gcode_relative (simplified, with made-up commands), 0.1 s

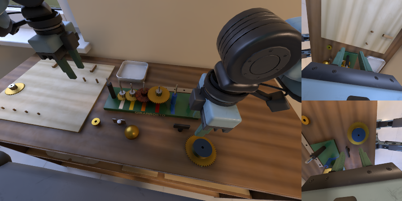R 387 -88 904, 0 1 -100, -100 -5 0, 42. L 495 301 942, 0 -1 -100, 100 4 0, 42. Base. Head 9 52. Camera 220 12 1194, 60 10 -79, 16 -99 0

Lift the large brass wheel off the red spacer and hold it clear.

T1 G91 G1 X13.6 Y13.5 Z9.1
